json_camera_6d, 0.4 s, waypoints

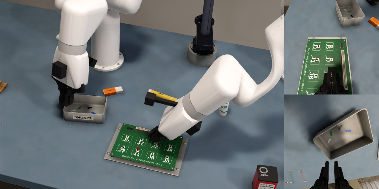R -215 4 1352, -18 85 50, 82 41 -41, 12. L 43 107 1305, -59 49 64, 26 -63 73, 1. Camera 996, 4 -75 -66
{"right": {"position": [-0.215, 0.004, 1.352], "rotation": [0.551, -0.335, 0.765, 0.816, 0.408, -0.409], "gripper": 0.012}, "left": {"position": [0.043, 0.107, 1.305], "rotation": [-0.763, -0.599, -0.244, 0.262, -0.631, 0.731], "gripper": 0.001}}

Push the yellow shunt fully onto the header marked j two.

{"right": {"position": [-0.215, 0.004, 1.352], "rotation": [0.551, -0.335, 0.765, 0.816, 0.408, -0.409], "gripper": 0.012}, "left": {"position": [0.044, 0.111, 1.310], "rotation": [-0.765, -0.597, -0.242, 0.262, -0.632, 0.729], "gripper": 0.000}}
